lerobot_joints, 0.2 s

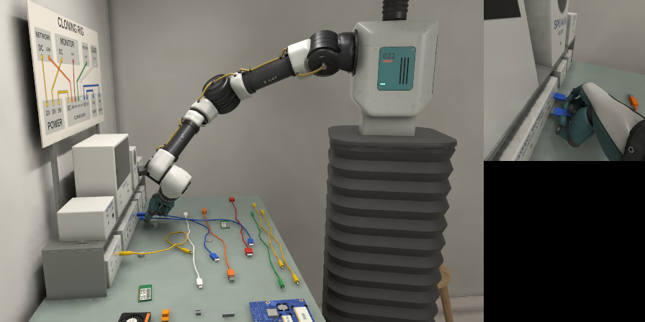R joints -38 69 64 -143 67 -8, 45 -731 23, 12 -50 -86, -96 -28 3, 4, tips 18 32 107, 19 58 109, 6 45 63, -10 43 56, -22 42 51. Torso joints 446. Base. Camera 1144 -193 470, -96 -19 -21, -20 98 0
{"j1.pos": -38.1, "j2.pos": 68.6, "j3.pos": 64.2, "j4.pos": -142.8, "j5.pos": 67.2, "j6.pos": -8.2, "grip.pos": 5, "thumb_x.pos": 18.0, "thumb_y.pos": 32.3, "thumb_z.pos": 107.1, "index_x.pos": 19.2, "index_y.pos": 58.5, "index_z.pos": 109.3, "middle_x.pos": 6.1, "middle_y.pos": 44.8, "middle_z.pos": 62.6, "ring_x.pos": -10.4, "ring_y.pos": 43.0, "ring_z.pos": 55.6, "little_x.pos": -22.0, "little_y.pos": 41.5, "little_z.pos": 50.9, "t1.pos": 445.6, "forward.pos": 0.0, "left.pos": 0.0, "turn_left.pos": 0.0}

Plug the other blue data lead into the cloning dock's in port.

{"j1.pos": -36.5, "j2.pos": 68.2, "j3.pos": 62.7, "j4.pos": -141.9, "j5.pos": 68.5, "j6.pos": -8.8, "grip.pos": 0, "thumb_x.pos": 19.1, "thumb_y.pos": 40.4, "thumb_z.pos": 103.1, "index_x.pos": 20.3, "index_y.pos": 49.6, "index_z.pos": 104.2, "middle_x.pos": 6.1, "middle_y.pos": 44.3, "middle_z.pos": 63.1, "ring_x.pos": -10.2, "ring_y.pos": 42.6, "ring_z.pos": 55.7, "little_x.pos": -21.3, "little_y.pos": 40.8, "little_z.pos": 50.8, "t1.pos": 445.5, "forward.pos": 0.0, "left.pos": 0.0, "turn_left.pos": 0.0}
